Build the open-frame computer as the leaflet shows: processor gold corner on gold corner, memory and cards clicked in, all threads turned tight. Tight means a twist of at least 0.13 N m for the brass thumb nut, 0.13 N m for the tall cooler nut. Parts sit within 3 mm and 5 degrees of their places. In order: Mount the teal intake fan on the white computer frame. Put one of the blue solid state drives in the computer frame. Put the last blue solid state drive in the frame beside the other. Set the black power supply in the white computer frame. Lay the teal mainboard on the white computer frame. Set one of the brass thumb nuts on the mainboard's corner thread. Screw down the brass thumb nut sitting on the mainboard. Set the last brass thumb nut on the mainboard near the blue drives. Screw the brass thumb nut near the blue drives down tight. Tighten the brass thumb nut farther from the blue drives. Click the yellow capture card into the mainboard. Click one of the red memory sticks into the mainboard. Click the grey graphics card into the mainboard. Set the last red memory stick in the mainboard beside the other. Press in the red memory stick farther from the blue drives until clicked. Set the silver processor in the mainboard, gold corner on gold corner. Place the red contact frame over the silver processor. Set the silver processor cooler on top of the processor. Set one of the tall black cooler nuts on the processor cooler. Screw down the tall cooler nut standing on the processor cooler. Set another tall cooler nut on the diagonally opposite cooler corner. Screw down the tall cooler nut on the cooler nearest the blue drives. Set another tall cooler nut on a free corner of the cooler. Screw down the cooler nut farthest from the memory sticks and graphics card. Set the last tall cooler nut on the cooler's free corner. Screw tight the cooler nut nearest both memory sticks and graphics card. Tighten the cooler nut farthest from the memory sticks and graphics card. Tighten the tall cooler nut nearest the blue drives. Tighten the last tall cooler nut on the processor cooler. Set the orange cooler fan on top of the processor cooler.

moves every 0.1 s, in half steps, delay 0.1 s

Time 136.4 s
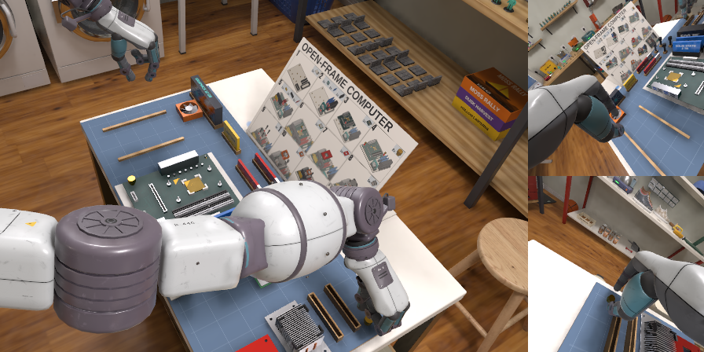C548 R570721357499600500552500415015t521533653i523583655m508554593e465625323 L436686492500600500401500489010t521463654i523421655m509445592e308607539

R500516500
R500504500
hold
hold
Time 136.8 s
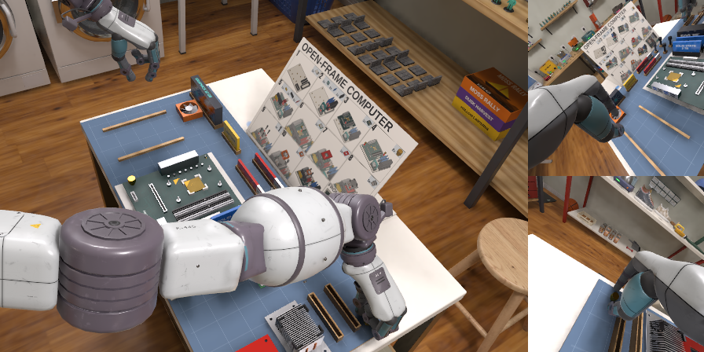C548 R570723357499600500552500415015t521533653i523583655m508554593e465626323 L436686492500600500401500489010t521463654i523421655m509445592e308607539

Rt500502500i500497500
Rt500505500i501494500
Ri501494500
Rt500505500i501494500
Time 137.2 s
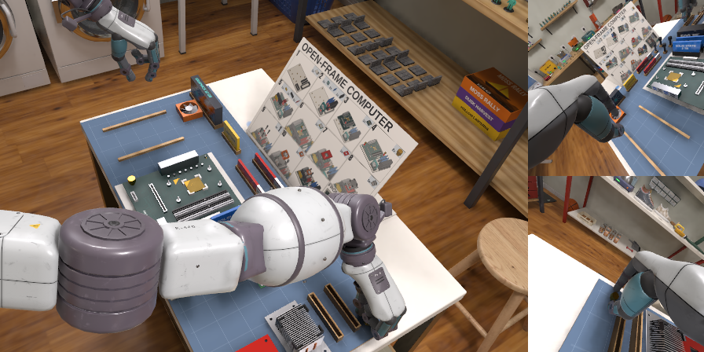C548 R570724357499600500552500415010t522536653i523579655m508554593e465626323 L436686492500600500401500489010t521463654i523421655m509445592e308607539

Rt500504500i501494500
Rt500504500i501494500
Rt499500500i500498500
Rt500504499i500496498m500500499
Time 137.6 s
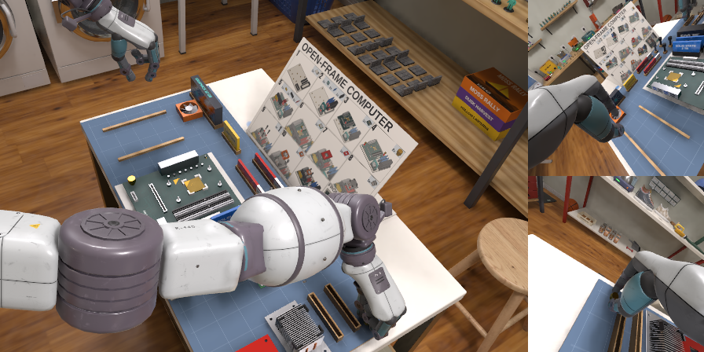C548 R570723357499600500552500415005t522539654i524574656m508554593e465626323 L436686492500600500401500489010t521463654i523421655m509445592e308607539

Rt501507498i501492497m500500496
Rt501510497i501490497
Rm500500496
Rt501510497m500500496
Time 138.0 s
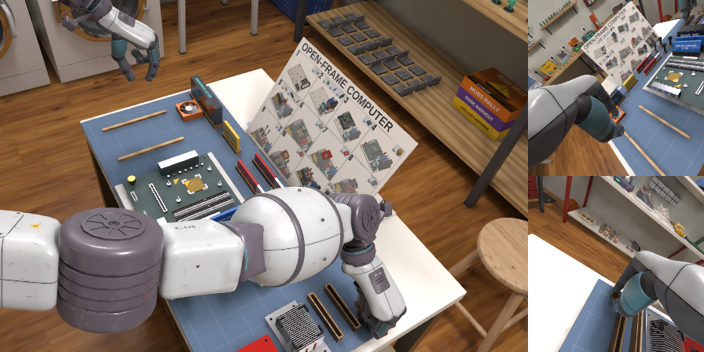C548 R570724357499600500552500415003t521540653i524573655m508554589e465626323 L436686492500600500401500489010t521463654i523421655m509445592e308607539

Rm500500496
Rm500500496
hold
R500498500i502490497m500500496
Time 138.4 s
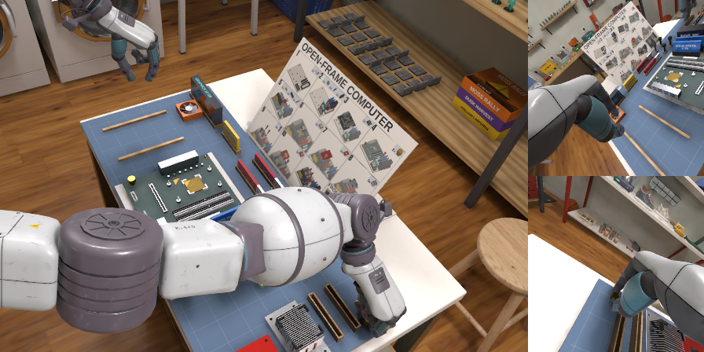C548 R570724357499600500552500415003t521540653i524573655m509555585e465626323 L436686492500600500401500489010t521463654i523421655m509445592e308607539

R500486500
R501470502m500500496
R493446506500494500500
R484430515500486500500t502509498m500501497
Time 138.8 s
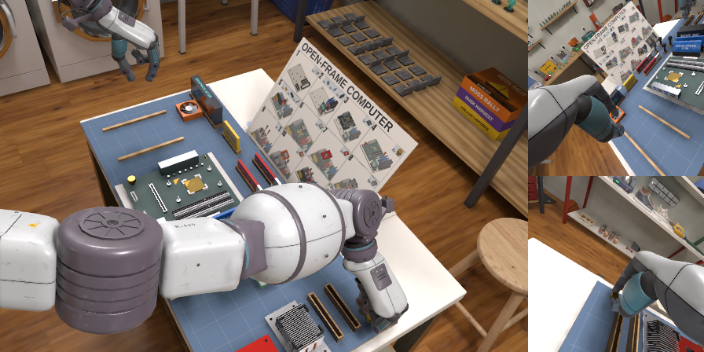C548 R570718358500600499554500416003t521541653i524573655m509555580e465621320 L436686492500600500401500489010t521463654i523421655m509445592e308607539

R466436533500472500500
R447454553500456500500
R431470570501442502500e494446435
R423474579501432502500e490450436
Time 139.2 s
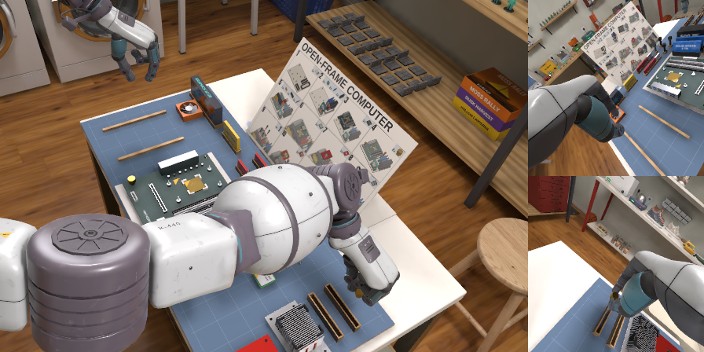C548 R560707367501600499576499435004t521540653i524573655m509556579e464609307 L436686492500600500401500489010t521463654i523421655m509445592e308607539

R418476584501430502500e488460443
R420472584502430501500e488468451
R418478582502428501500e488472458
R418478582501428502500
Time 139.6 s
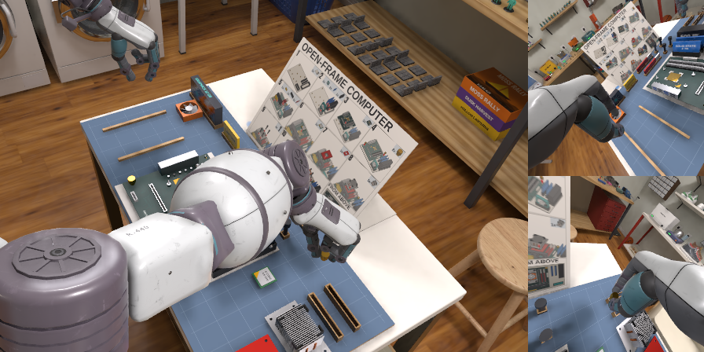C548 R544702382501600498597499475004t521540653i524573655m509556579e463603299 L436686492500600500401500489010t521463654i523421655m509445592e308607540

R420476584501430502500
R418476584503430503500
R420476584503428503500
R420474584502428501500e496482495
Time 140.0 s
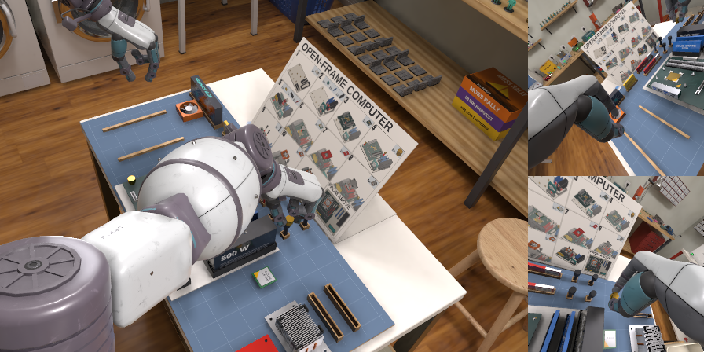C548 R527697400501600498597500526004t521540653i524573655m509556579e461599294 L436686492500600500401500489010t521463654i523421655m509445592e308607539

R420476584502430501500e500480508
R424478581501432502500e501478516 Le504494499
R433488572501440502500e504488522
R448500559502452501500e504494522 L502496501
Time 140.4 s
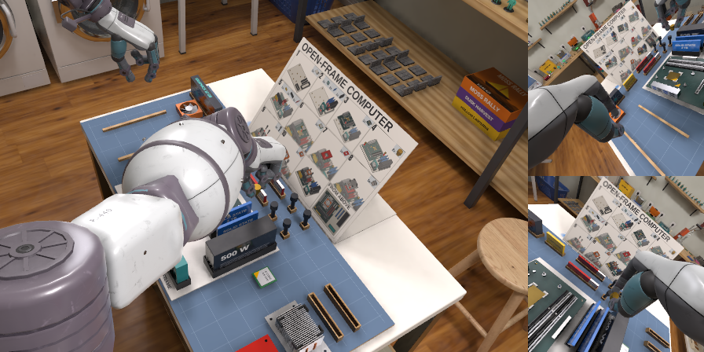C548 R509691418502600498569500573004t521540653i524573655m509556579e461593296 L436685492501600500401501489010t521463654i523421655m509445592e308606539

R463546536501468504500e509522524
R484564523502482501500e509530524
R492594509501492502500
R499590504502496501500
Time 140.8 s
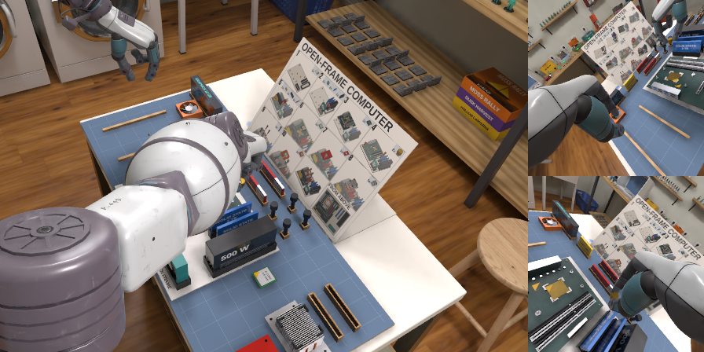C548 R503702423501600498556501583004t521540653i524573655m509556579e462597301 L436686492500600500401500489010t521463654i523421655m509445592e308606539

R502570499
R502544499
R500518500
hold
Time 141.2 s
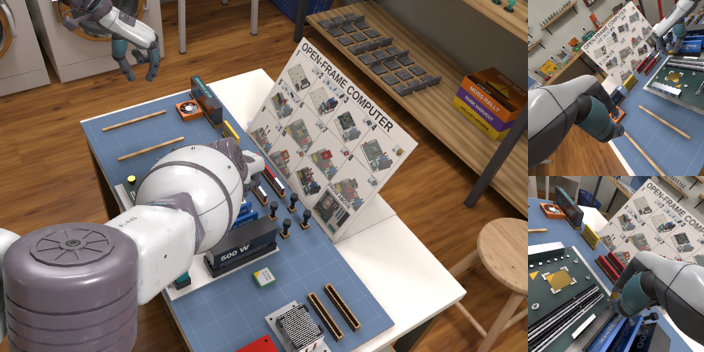C548 R503715424500600499555501583004t521540653i524573655m509556579e464606303 L436686492500600500401500489010t521463654i523421655m509445592e308606539

hold
hold
hold
R500506500499500498500
R498512499t503509498i501490497
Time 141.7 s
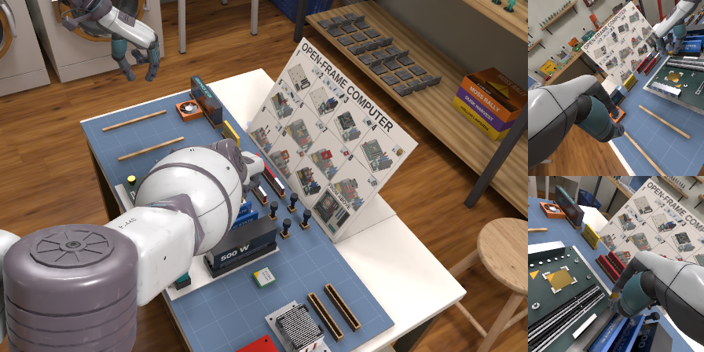C548 R503716424501600499555500583004t521540653i524573655m509556579e464607303 L436686492500600500401500489010t521463654i523421655m509445592e308606539

R498516501499502498500
R502514501
R502512501498506501500
R502508499498516501500
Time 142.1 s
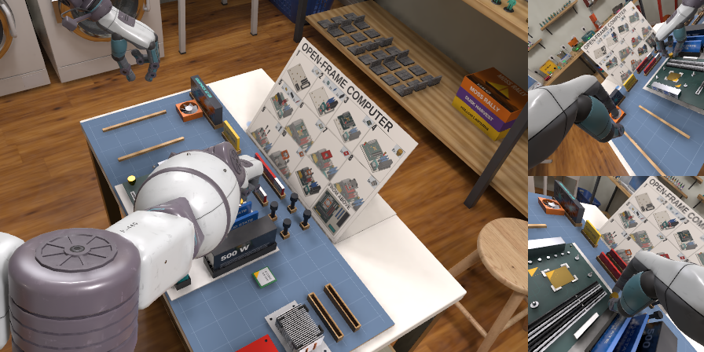C548 R503719424501600499557500582004t523540653i524573655m509556579e464609304 L436686492500600500401500489010t521463654i523421655m509445592e308606539

R500504500500532500500
R499504498499546498500e502526506
R499504498499556498500
R500504500499560498500
